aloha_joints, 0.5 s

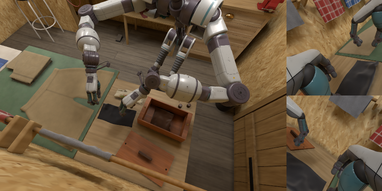R joints 99 50 -75 106 53 -41 33, 818 -101 916, 23 21 -95, 81 50 30, 36, tips 21 29 153, 30 86 154, 6 86 154. L joints 94 49 -72 119 32 -66 62, 754 94 913, 23 -9 -97, -95 20 -24, 46, tips 21 -25 153, 30 -91 155, 6 -91 155. Torso joints 396. Camera 974 356 1690, -40 -27 -88, -59 81 2
[1.649, 0.851, -1.255, 2.076, 0.561, -1.154, 1.085, 0.39, 0.021, -0.025, 0.153, 0.030, -0.091, 0.155, 0.006, -0.091, 0.155, 1.726, 0.875, -1.311, 1.843, 0.927, -0.715, 0.573, 0.31, 0.021, 0.029, 0.153, 0.030, 0.086, 0.154, 0.006, 0.086, 0.154, 0.396]

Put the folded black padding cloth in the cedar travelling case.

[1.754, 0.836, -1.299, 1.919, 0.959, -0.970, 0.586, 0.39, 0.021, -0.025, 0.153, 0.030, -0.091, 0.155, 0.006, -0.092, 0.155, 1.831, 0.860, -1.379, 1.723, 1.207, -0.716, 0.242, 0.31, 0.021, 0.029, 0.153, 0.029, 0.087, 0.154, 0.006, 0.086, 0.154, 0.396]
